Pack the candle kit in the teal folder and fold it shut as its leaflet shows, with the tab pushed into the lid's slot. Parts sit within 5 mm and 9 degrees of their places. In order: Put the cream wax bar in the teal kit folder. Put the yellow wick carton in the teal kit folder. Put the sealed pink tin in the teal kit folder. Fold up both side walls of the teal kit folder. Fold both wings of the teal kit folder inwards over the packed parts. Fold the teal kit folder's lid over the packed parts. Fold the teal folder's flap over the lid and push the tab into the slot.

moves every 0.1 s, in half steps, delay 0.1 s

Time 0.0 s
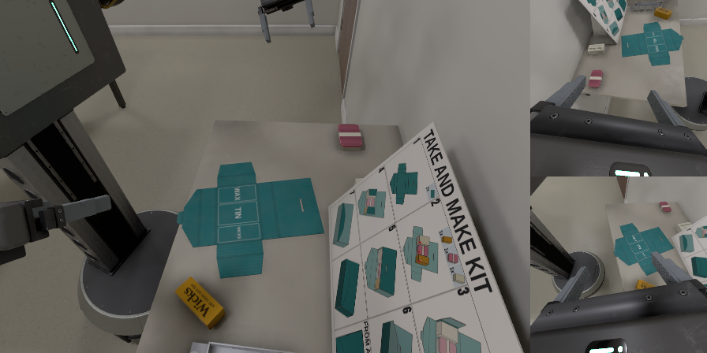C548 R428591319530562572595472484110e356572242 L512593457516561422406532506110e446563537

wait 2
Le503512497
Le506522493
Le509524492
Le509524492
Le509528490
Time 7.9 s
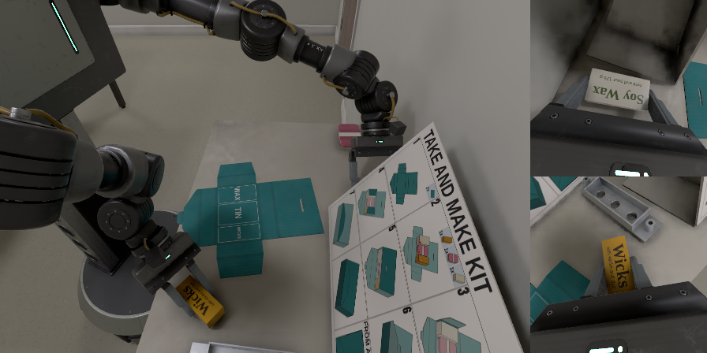C548 R465646304553572455435500424039e439547301 L561647370502572431400500497095e497575434

R514450544500476500500e499450510 L451442523
R524472561500464500500e498472501 L428460531500500500500e503496645
R530490574500458500500 L411480532500498500500e487522636
R533498580502452501500e488512463 L396492526
R533498587502450501500e477534435 L387494515498498501500
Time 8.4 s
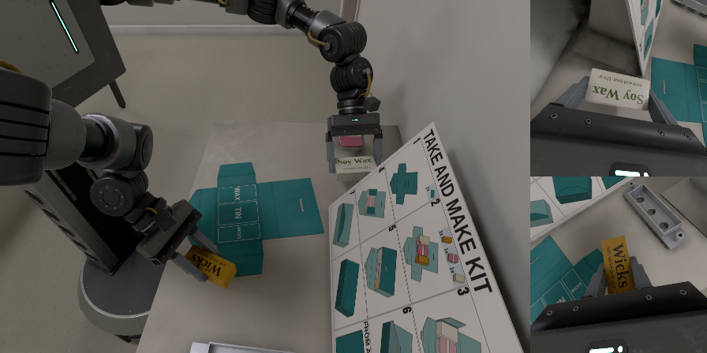C548 R472639321564572474463500407039e438541299 L542639377503573431400501496095e498574469

R533498587501448498500e472540431 L380498504498498501500
R531498586501448498500 L379498500499498502500
R530498582501452498500 L381500500499498502500
R527496572502458499500 L383500501499498502500
R517496549502472499500 L380502496499498502500
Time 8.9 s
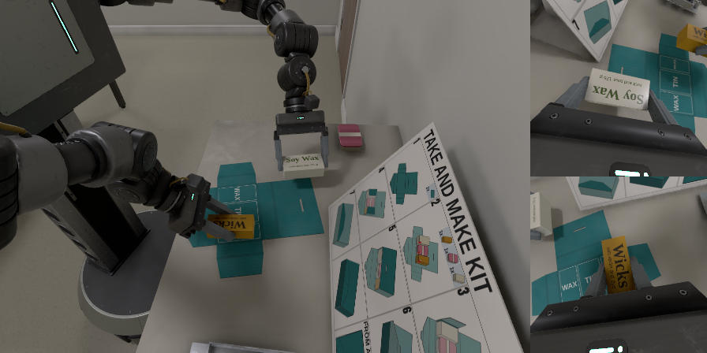C548 R480639342569572503505499400039e433548288 L511639378505572431400501493095e491579485

R506498521 L383500488499498502500
R501500502502496501500 L385500479499498502500
L389498474500498500500
L408500473500498500500
L430500477
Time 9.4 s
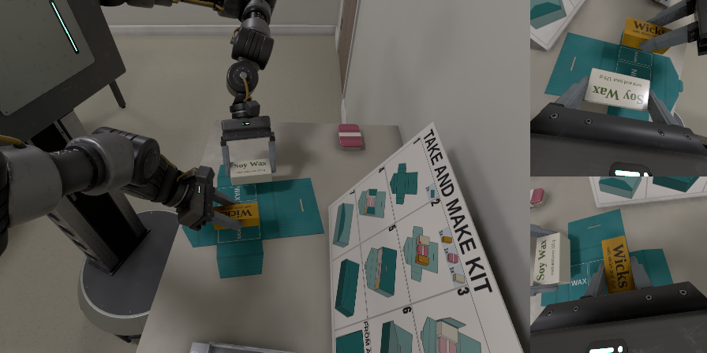C548 R481639345569572508511500401039e432549286 L482638373507572431401501490095e490585482

L458500486
hold
L498500499
L500500500
L500500500
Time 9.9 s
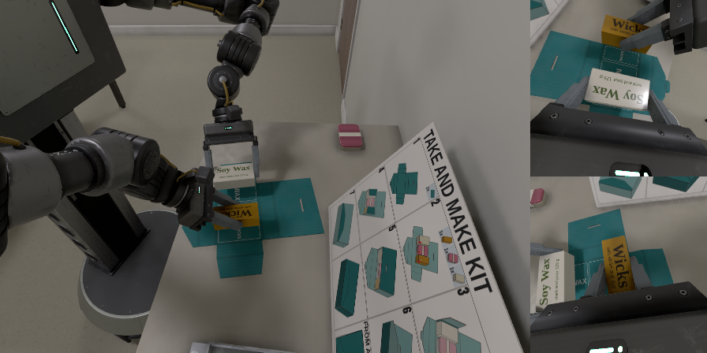C548 R481639345569572508511500401039e432549286 L477639371507572431400500490095e491586480

R498518501 L500516500e495508503
R498538501 L498538501e488522507
R498548501e491562487 L499548502e483532509
R500546500e488564484 L500548500e483532508
R498538499 L498538499e486526506
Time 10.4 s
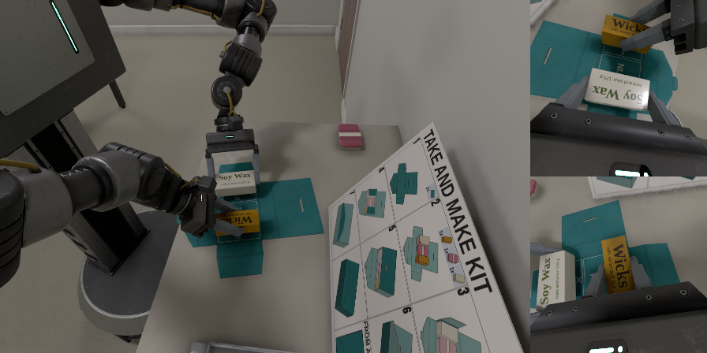C548 R481648345569572508511500401039e431559284 L477648371507572431400500490095e488592481

R498526499 L498526499498498499500e490516505
R498514501 L499514502e494508505
R499506502 Le498502501
hold
L500500500
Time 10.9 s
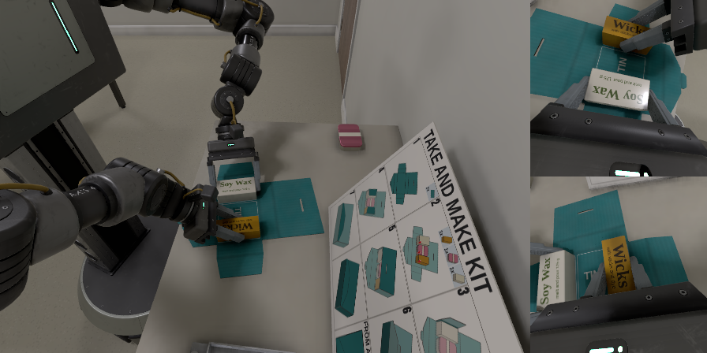C548 R481652345569572508511500401039e430563284 L477652372507572431401500489095e487594481

R501500498500500500525 L500500500500500500515
hold
hold
hold
hold
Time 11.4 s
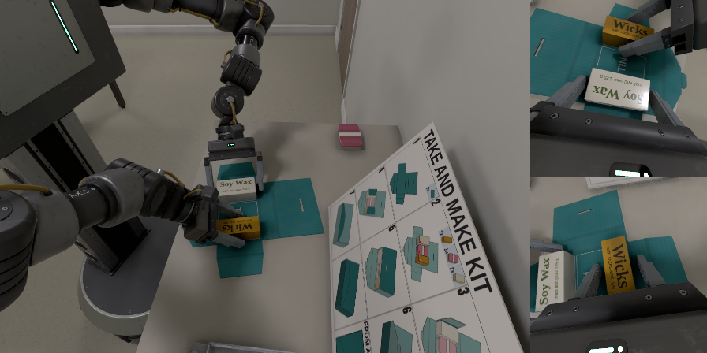C548 R481652345569572508511500401064e430563284 L477652372507572431401500489110e487594481

hold
R500474500 L500472500
R499450498 L508444500500498500500
R501440484 L534438506500486500500
R502448465 L563450514502472501500
R504464437499500502500 L593466523502460501500
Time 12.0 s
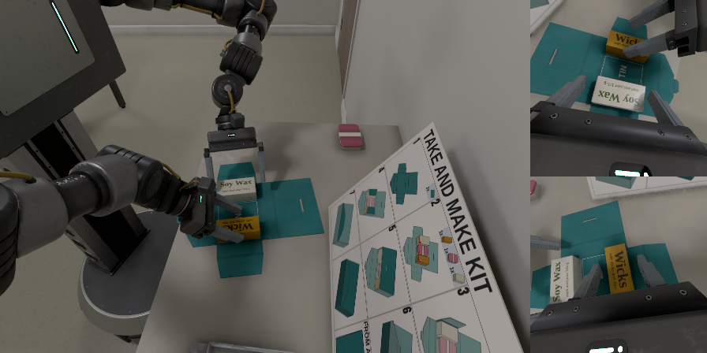C548 R481642343569572508511500401064e428554280 L481642372512572431402500483110e490586482

R507478412499500504500 L617478528500450500500
R507490404499500504500e443478433 L623484530500446500500
R507496406 L621484534501446498500
R506500424499500502500 L615482542501446498500
R505500441e461506462 L610482551500446500500
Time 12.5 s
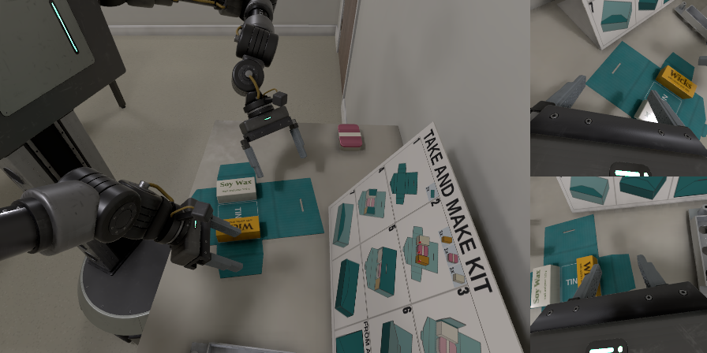C548 R482638320567574507511500401064e414550264 L511636380541572444419500441110e492580483

R503500470e475510478 L601482561500446500500
L592482571501446498500
R500500500 L581480580502446499500
L574478589502446501500
L563478598500446500500
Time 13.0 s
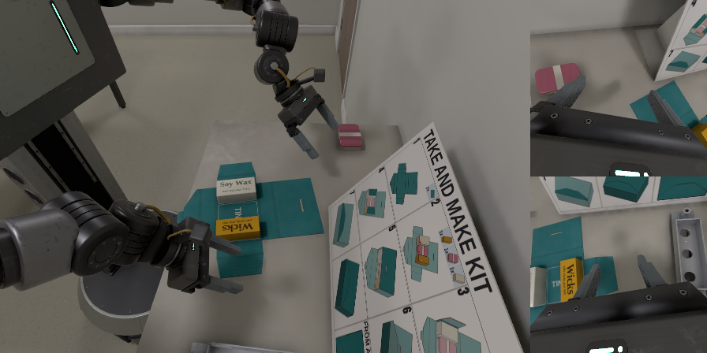C548 R483638315567574507511500401064e411551262 L536631398562572470457500410110e494574483

L552478601501448498500e505470506
L539482588502456499500e510458503
L529486571502466501500e509454498
L515492542502482501500e504470499
hold
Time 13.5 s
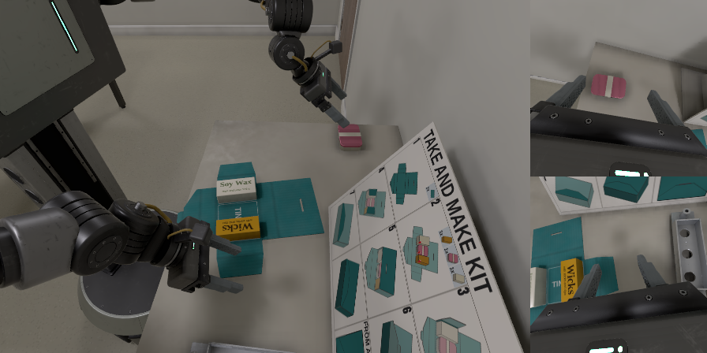C548 R483638315567574507510500401064e411551262 L548626420569572495494499400110e495565484

hold
hold
L509534498
L519566499
R500500500 L522584502
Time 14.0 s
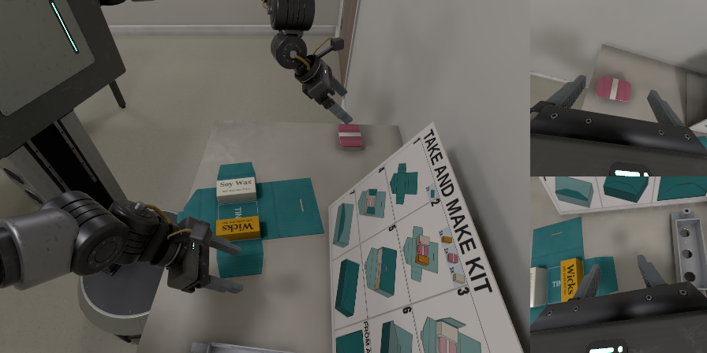C548 R483638315567574507511500401064e411551262 L549630421569572496495500400110e494569484

L520578502
L516568501
L515558500
L511548499
L509536498
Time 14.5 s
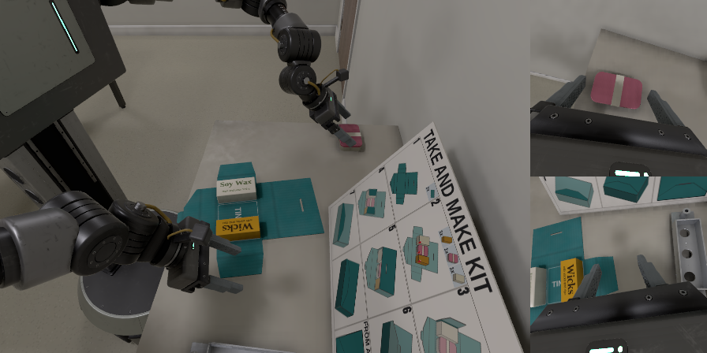C548 R483638315567574507511500401064e411551262 L554648421569572497495500400110e493577484

L504520499
hold
hold
hold
hold
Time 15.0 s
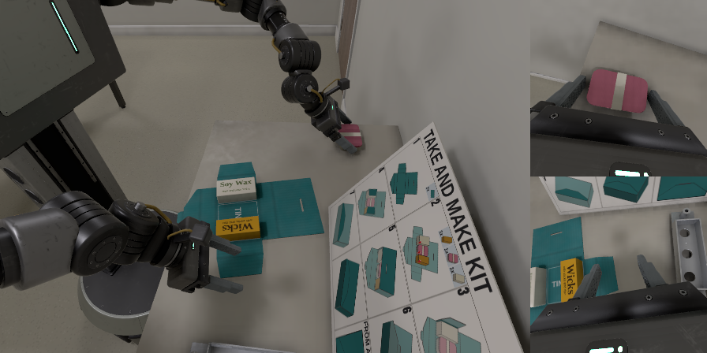C548 R483638315567574507511500401064e411551262 L555652421569572496495500400110e492578483

L500500500500500500497
hold
hold
L500500500500500500497
hold
L500500500500500500497
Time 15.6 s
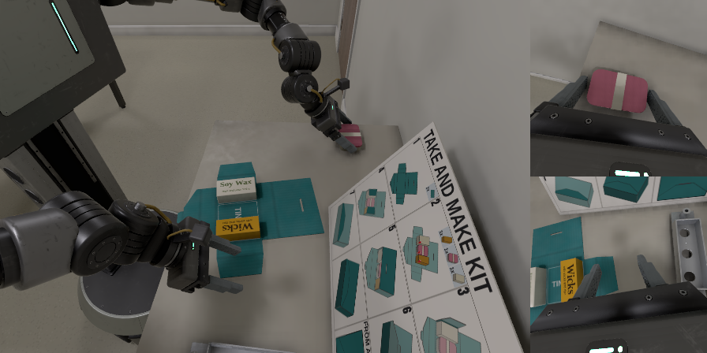C548 R483638315567574507511500401064e411551262 L555652421569572496495500400105e492578483

hold
L498498499500500500497
hold
L500500500500500500497
hold
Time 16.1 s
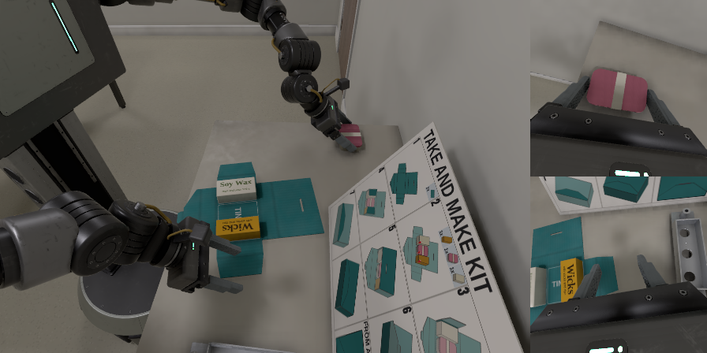C548 R483638315567574507511500401064e411551262 L555652421569572496495500400096e492578483

L500500500500500500497
hold
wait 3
L498470499
L497444497e508470502
L485434481500508500500
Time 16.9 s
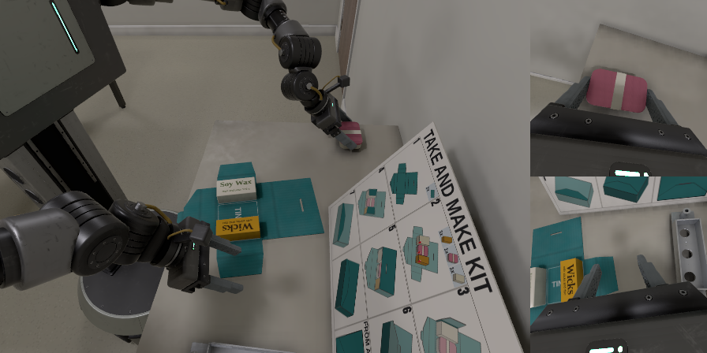C548 R483638315567574507511500401064e411551262 L555647421569572496495500400095e493576484

L470440462500520500500
L447456439500532500500
L432468420500542500500
L421478408502548501500
L419478405500548500500
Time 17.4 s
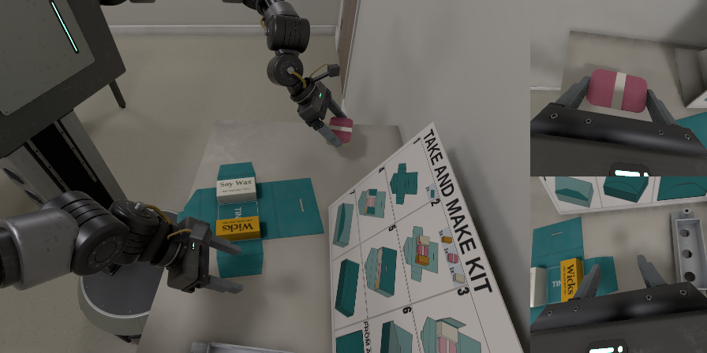C548 R483638315567574507511500401064e411551262 L540636404565572476465501406095e494572484

L419478405500548500500
L418478405500548500500e512494474
L416482411499548502500e510494472
L415486414499548502500e508502471
L411494422500548500500e507508471
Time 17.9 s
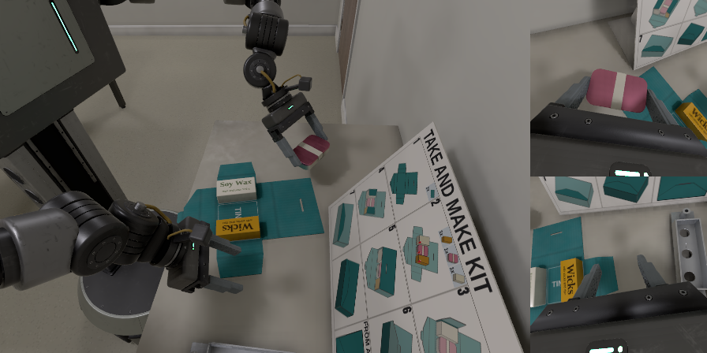C548 R483638315567574507511500401064e411551262 L518631380549572451428501430095e496571476

L406500424498550499500e503514470
L403510432499550502500
L401518440499548502500
L399524447499546502500
L401530454499546502500
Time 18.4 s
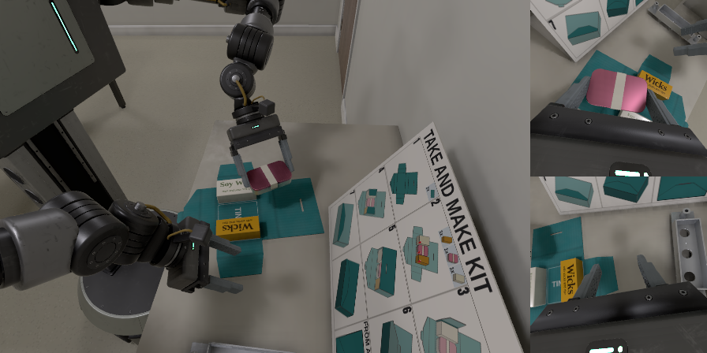C548 R483638315567574507511500401064e411551262 L492634362522572435405500468095e497577468

L416530465500538500500
L436524475498528499500
L464512487498516499500
hold
hold
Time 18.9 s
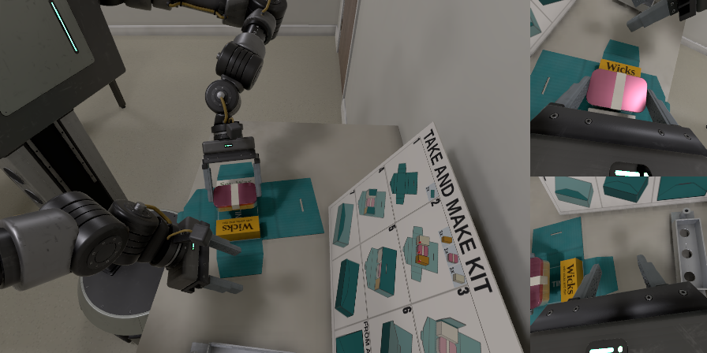C548 R483638315567574507511500401064e411551262 L478639357508572431401501490095e496583464

L500500500
L500504500
L500522500
L502540501
L499548502
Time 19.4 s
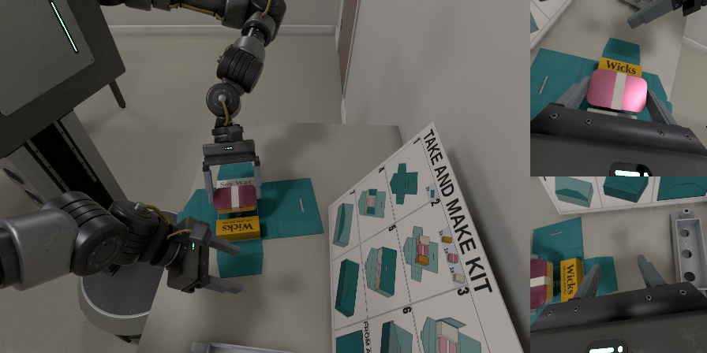C548 R483638315567574507511500401064e411551262 L478643357508572431401500489095e495586464

L499546502e490524505
L500536500e493518502
L500526500
hold
hold
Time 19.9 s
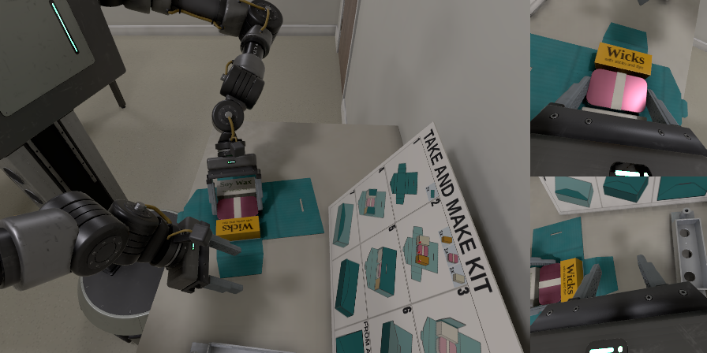C548 R483638315567574507511500401064e411551262 L478652357508572431401500489095e492591465

hold
L500500500500500500516
hold
hold
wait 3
L499472502
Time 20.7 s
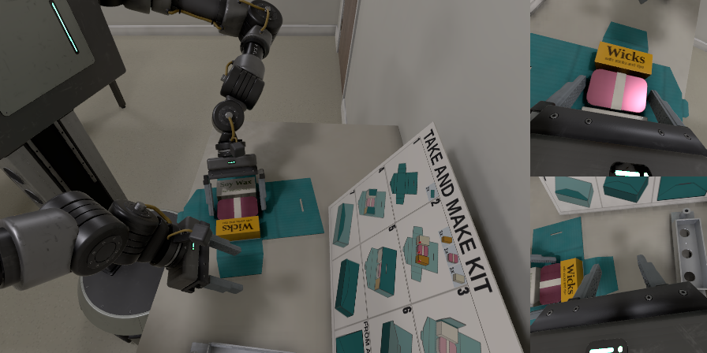C548 R483638315567574507511500401064e411551262 L478652357508572431401500489110e492591465

L499448504502498501500
L500444515503488503500
L499460525505478506500
L500476535507466510500
L500490544509456513500
